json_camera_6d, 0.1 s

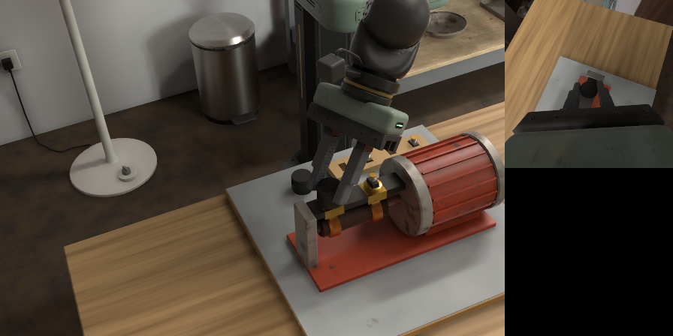R 96 25 823, -33 92 23, -73 -40 55, 31. Camera 706, -8 -75 -65
{"arm": {"position": [0.096, 0.025, 0.823], "rotation": [-0.598, -0.017, -0.801, -0.730, -0.401, 0.554], "gripper": 0.031}}

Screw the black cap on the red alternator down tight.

{"arm": {"position": [0.097, 0.026, 0.823], "rotation": [-0.753, -0.137, -0.644, -0.491, -0.535, 0.688], "gripper": 0.025}}
